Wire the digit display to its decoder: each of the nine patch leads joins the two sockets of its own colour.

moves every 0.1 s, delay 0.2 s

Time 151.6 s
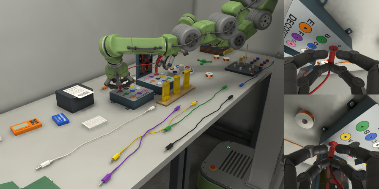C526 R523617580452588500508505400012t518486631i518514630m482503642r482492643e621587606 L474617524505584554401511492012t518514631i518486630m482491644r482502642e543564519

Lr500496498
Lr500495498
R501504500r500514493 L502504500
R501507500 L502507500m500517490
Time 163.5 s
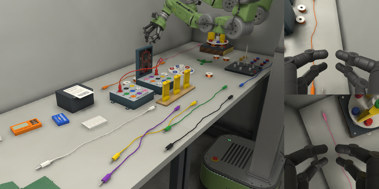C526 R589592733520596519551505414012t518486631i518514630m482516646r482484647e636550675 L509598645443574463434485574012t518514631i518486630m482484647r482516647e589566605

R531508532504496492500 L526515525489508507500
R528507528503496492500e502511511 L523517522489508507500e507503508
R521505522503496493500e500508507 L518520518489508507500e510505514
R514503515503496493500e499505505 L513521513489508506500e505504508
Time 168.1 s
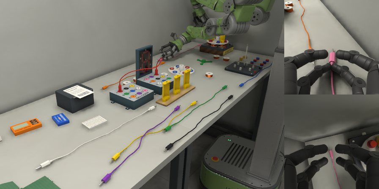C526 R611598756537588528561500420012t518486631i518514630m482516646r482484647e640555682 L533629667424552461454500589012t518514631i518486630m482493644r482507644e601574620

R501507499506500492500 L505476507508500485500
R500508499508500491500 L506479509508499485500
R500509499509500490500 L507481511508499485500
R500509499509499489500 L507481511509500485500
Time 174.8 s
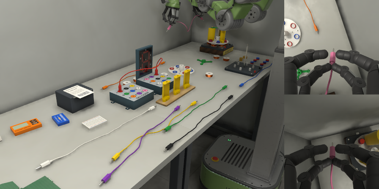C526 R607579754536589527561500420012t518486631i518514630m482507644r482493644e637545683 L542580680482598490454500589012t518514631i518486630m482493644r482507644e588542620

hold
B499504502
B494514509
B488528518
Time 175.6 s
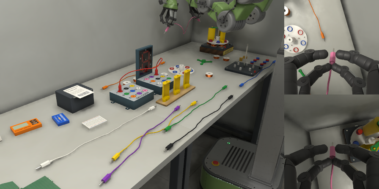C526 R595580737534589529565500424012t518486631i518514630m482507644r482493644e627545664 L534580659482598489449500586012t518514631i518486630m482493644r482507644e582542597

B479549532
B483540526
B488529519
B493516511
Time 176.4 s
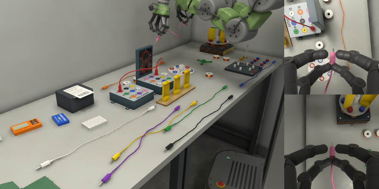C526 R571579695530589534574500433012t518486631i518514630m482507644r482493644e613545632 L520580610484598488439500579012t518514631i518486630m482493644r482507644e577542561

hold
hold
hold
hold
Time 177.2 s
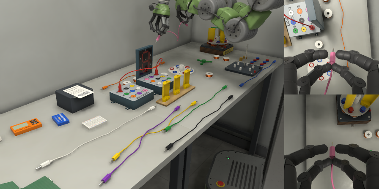C526 R571579696530589534574500433012t518486631i518514630m482507644r482493644e613545632 L520580611484598487439500579012t518514631i518486630m482493644r482507644e577542561

hold
hold
hold
hold
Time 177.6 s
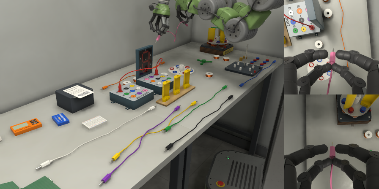C526 R571579696530589534574500433012t518486631i518514630m482507644r482493644e613545632 L521580611484598487439500579012t518514631i518486630m482493644r482507644e577542561

hold
hold
hold
hold
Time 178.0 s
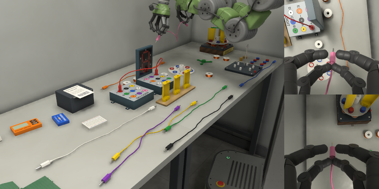C526 R571579696530589534574500433012t518486631i518514630m482507644r482493644e613545632 L521580611484598487439500579012t518514631i518486630m482493644r482507644e577542561

hold
hold
hold
hold
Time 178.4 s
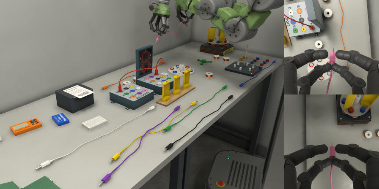C526 R571579696530589534574500433012t518486631i518514630m482507644r482493644e613545632 L521580611484598487439500579012t518514631i518486630m482493644r482507644e577542561

R499503495499502501500 L501499497502500499500
R498508491497505502500 L502500496506500497500
R495516485494509504500 L503501493510500493500
R492523479492513505500 L505502492514501490500
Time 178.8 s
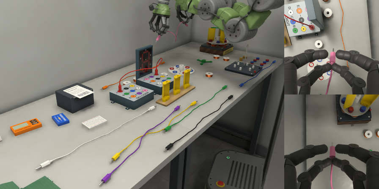C526 R571581695530590532573500432012t518486631i518514630m482507644r482493644e613546633 L521580611485598489439499579012t518514631i518486630m482493644r482507644e577543560

R491527477491515506500 L505502491516501489500e495511479
R491527476491515506500e497506503 L505503491516500489500e495509478
R492526476491515507500e499502501 L504503490515500489500e496509479
R492524474491515508500e501502501 L503502487514500490500e495511479
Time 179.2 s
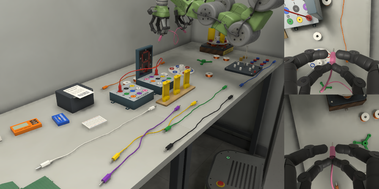C526 R567590688528594518561497421012t518486631i518514630m482507644r482493644e612548633 L522581609497600507439493579012t518514631i518486630m482493644r482507644e575546553

R493522470492513509500e502504500 L499503480511499492500e496512479
R494518465494512510500e505504496 L494503472508498494500e496509479
R494513460496511513500 L487503461504496496500
R495509456498510514500 L483504453500495498500
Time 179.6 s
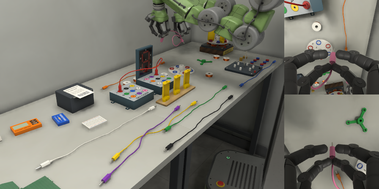C526 R562602674518598498541491409012t518486631i518514630m482507644r482493644e615550631 L523583603512595528436486576012t518514631i518486630m482493644r482507644e574552541

R495508453499510514500 L481504450497495500500
R494507453498510514500 L480503449496495500500
R494508454498509514500 L479503449497495500500
R493509454498509514500 L480504449497495500500
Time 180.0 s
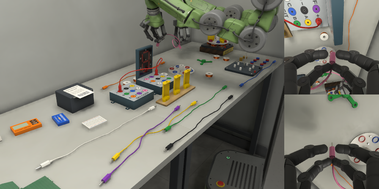C526 R559606655497600495528496404012t518486631i518514630m482507644r482493644e627564619 L515585583512595529431487571012t518514631i518486630m482493644r482507644e572551532

R493508454497509515500 L480504449496495500500
R494508454497509515500 L480503450496495500500
R494508453498510514500e515517489 L480503450497495500500e487498484
R493507453498510514500e512508491 L480504449497495500500e486500484
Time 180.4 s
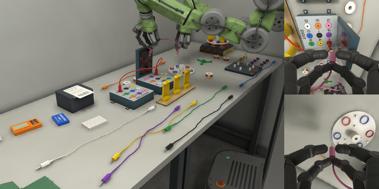C526 R555610637478597494517498401012t518486631i518514630m482507644r482493644e636574612 L506586564511596526426490567012t518514631i518486630m482493644r482507644e570549526

R493507454498509515500e514505492 L480503450497495500500e486497483
R493507454499509516500 L481503451497495500500
R490503455499509513500 L482505452498493499500
R485496458500508508500 L484507455499491498500
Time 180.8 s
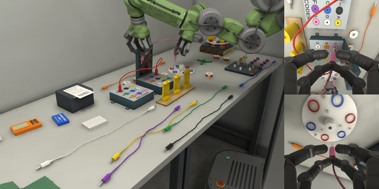C526 R550613615456590497502498400012t518486631i518514630m482507644r482493644e651583603 L496588539510597523421493561012t518514631i518486630m482493644r482507644e563547516

R477486461501506502500 L486510458501488496500
R472480463502505497500 L488513461503486494500
R469475464503504494500 L491514465504485493500
R468473464503504492500 L496514471505485493500
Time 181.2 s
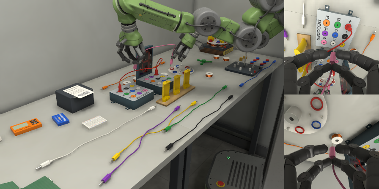C526 R541610597449586504491499400012t518486631i518514630m482507644r482493644e643583600 L488592520511596525412498548012t518514631i518486630m482493644r482507644e556547507

R470477462502504494500 L505511483505487495500
R471484460501504498500 L515509497504489496500
R473494460500504501500 L526508514503492496500
R475502462499504503500 L531508525503495497500
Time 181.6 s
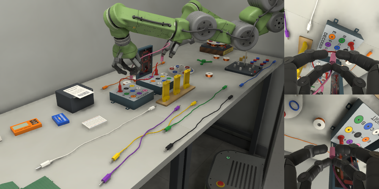C526 R529602583457590510485504401012t518486631i518514630m482507644r482493644e625574594 L487598510515593534405504531012t518514631i518486630m482493644r482507644e554549502

R478510468499503504500 L528512528
R481517476 L521517525501499499500
R484524487499500502500 L512522520501499499500
R487526495499500502500e496505499 L505524515e503517505
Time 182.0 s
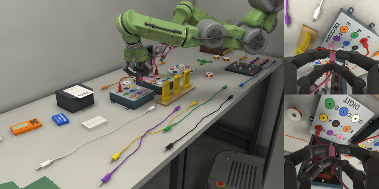C526 R517602566456589514479504402012t518486631i518514630m482507644r482493644e613570584 L498602518515591539403506522012t518514631i518486630m482493644r482507644e564557505

R494518500 L502516509
R499506502499500501500
R502500502
L502498500500500500500
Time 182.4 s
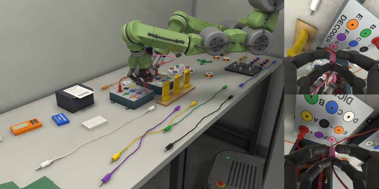C526 R511611562455588513478504402012t518486631i518514630m482507644r482493644e610571582 L500612524515590540403507521012t518514631i518486630m482493644r482507644e568565507

hold
hold
hold
R501500501
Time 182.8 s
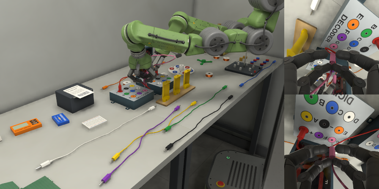C526 R511611563455588513478503402012t518486631i518514630m482507644r482493644e610571583 L501611524516590540403507521012t518514631i518486630m482493644r482507644e567565507

R501500502 L502498501
hold
hold
hold
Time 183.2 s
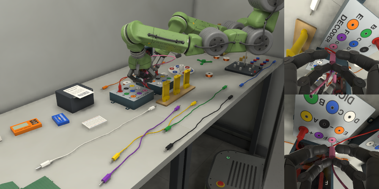C526 R511612563455588513478503402012t518486631i518514630m482507644r482493644e610571583 L501611524516590540403507521012t518514631i518486630m482493644r482507644e567565507

L501494500
L502486500
L502474501
L502464500
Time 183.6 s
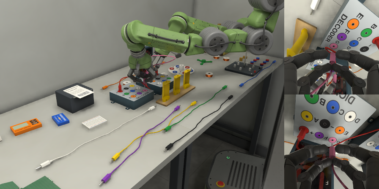C526 R511612563455588513478503402012t518486631i518514630m482507644r482493644e610571583 L501610524516590540403507521012t518514631i518486630m482493644r482507644e567563507

L502462497
L504465493
L507472485
L509479479
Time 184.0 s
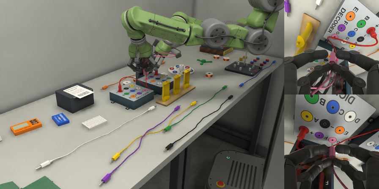C526 R511612563455588513478503402012t518486631i518514630m482507644r482493644e610571583 L501596523515590540403507521012t518514631i518486630m482493644r482507644e567552507

L508488483500500500500
hold
L502500499
hold
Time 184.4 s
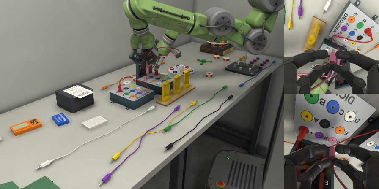C526 R511612563455588513478503402012t518486631i518514630m482507644r482493644e610571583 L504588516515590540402507521012t518514631i518486630m482493644r482507644e569545504

hold
hold
hold
hold
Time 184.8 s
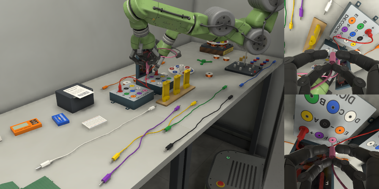C526 R511612563455588513478503402012t518486631i518514630m482507644r482493644e610571583 L504589516515590540403507521012t518514631i518486630m482493644r482507644e569545504

hold
L502498501
hold
hold
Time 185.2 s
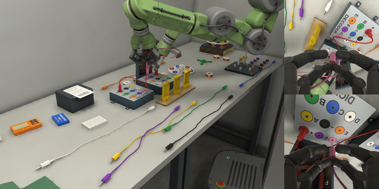C526 R511612563455588513478503402012t518486631i518514630m482507644r482493644e610571583 L504588516515590540403507521012t518514631i518486630m482493644r482507644e569545504

hold
Lm500515490r500485490
Lm500516490r500484490
Lm500516490r500484490
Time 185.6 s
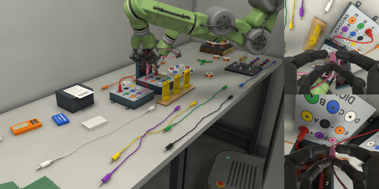C526 R511612563455588513478503402012t518486631i518514630m482507644r482493644e610571583 L504588516515590540403507521012t518514631i518486630m482493644r482507644e569545505

Lm500515489r500484489
hold
Lm500516489
Lm500517489r500483489
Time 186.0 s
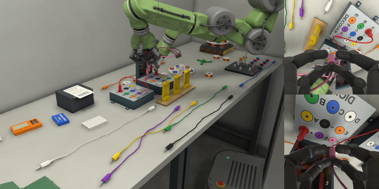C526 R511612563455588513478503402012t518486631i518514630m482507644r482493644e610571583 L504588516515590540403507521012t518514631i518486630m482495642r482506642e569545505

Lm500517488r500483488
hold
hold
Lm500518488r500482488
Lm500518488r500482488
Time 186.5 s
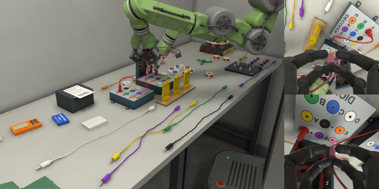C526 R511612563455588513478503402012t518486631i518514630m482507644r482493644e610571583 L504588516515590540403507521012t518514631i518486630m482495640r482506640e569545505

L503502500500498501500
L504506500499494501500
L505511501499489500500m500518488r500482488
L507515502498485500500
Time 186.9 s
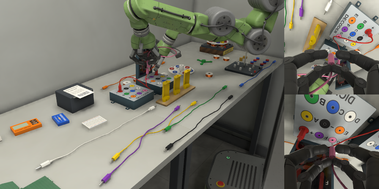C526 R511612563455588513478503402012t518486631i518514630m482507644r482493644e610571583 L504589516514591540402507519012t518514631i518486630m482495640r482506640e571548505

L508519501498485501500
L507520501499487501500
L506522501499491500500
L506524500
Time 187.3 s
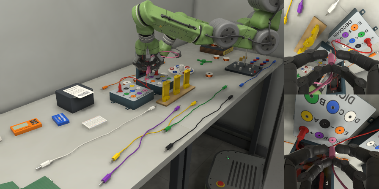C526 R511612563455588513478503402012t518486631i518514630m482507644r482493644e610571583 L506597516505592540400506498012t518514631i518486630m482495640r482506640e577561505

L505524500500499500500
L504520500e505512501
L504517501
L503515501
